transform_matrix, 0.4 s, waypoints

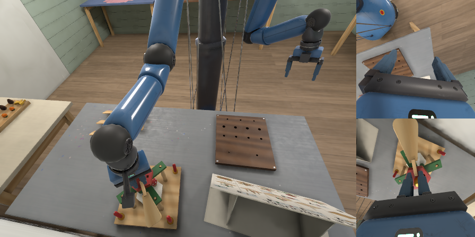R 636 -468 230, -3 -2 -100, 25 -97 1, 17. L 310 287 233, 19 6 -98, 73 66 18, 94. Base. Camera 845 -347 721, -65 6 -76, 19 98 -8
right matrix: 0.967 0.253 -0.034 0.636 0.253 -0.967 -0.017 -0.468 -0.037 0.008 -0.999 0.230; gripper: 0.017
left matrix: -0.655 0.732 0.185 0.310 0.751 0.657 0.060 0.287 -0.078 0.178 -0.981 0.233; gripper: 0.094
base: 0.000 0.000 0.000

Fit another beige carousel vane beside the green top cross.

right matrix: 0.893 0.449 -0.028 0.562 0.449 -0.894 -0.020 -0.487 -0.034 0.005 -0.999 0.242; gripper: 0.027
left matrix: -0.655 0.732 0.186 0.310 0.751 0.657 0.059 0.287 -0.079 0.178 -0.981 0.233
